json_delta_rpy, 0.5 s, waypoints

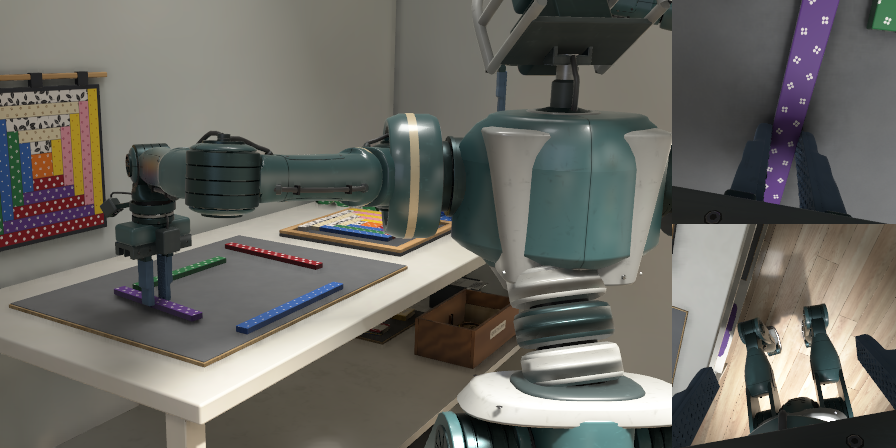R 349 -47 312, 0 0 -100, 0 -100 0, 110. L 109 599 30, 1 0 -100, 75 -66 0, 21. Base. Camera -1075 347 419, 97 -2 -22, -2 -100 1

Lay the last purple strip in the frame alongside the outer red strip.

{"right": {"position": {"x": 0.0, "y": -0.4, "z": -0.1}}, "left": {"position": {"x": 56.3, "y": -51.6, "z": 41.6}, "rotation": {"roll": -0.4, "pitch": 0.1, "yaw": -10.0}, "grip": 0.14}, "base": {"forward": 0.0, "left": 0.2, "turn_left": 0.0}}
